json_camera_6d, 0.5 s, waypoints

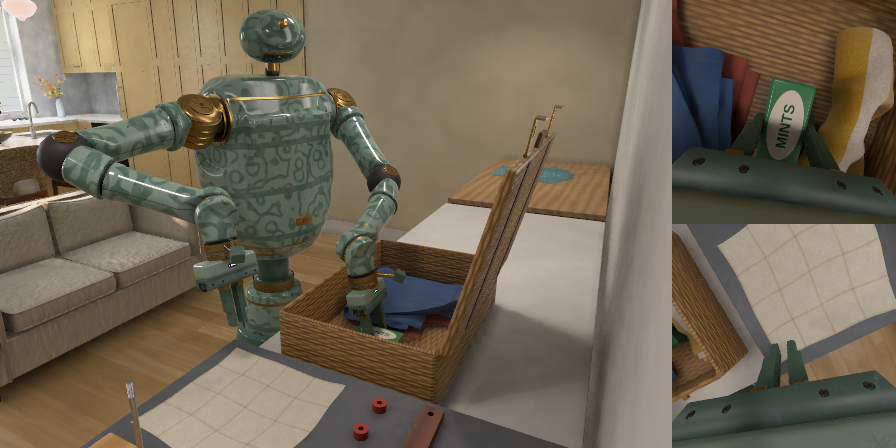R -189 180 920, 18 98 13, -71 22 -67, 11. L 95 257 1119, 24 95 18, -47 27 -84, 54. Base. Camera 1405, -1 -95 -30
{"right": {"position": [-0.189, 0.180, 0.920], "rotation": [0.685, -0.027, -0.728, -0.707, 0.218, -0.673], "gripper": 0.011}, "left": {"position": [0.095, 0.257, 1.119], "rotation": [0.847, -0.117, -0.519, -0.475, 0.273, -0.837], "gripper": 0.054}, "base": [0.000, 0.000, 0.000]}

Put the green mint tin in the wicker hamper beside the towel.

{"right": {"position": [-0.189, 0.180, 0.920], "rotation": [0.685, -0.027, -0.728, -0.707, 0.218, -0.673], "gripper": 0.011}, "left": {"position": [0.084, 0.263, 1.107], "rotation": [0.858, -0.128, -0.497, -0.451, 0.273, -0.850], "gripper": 0.042}, "base": [0.000, 0.000, 0.000]}
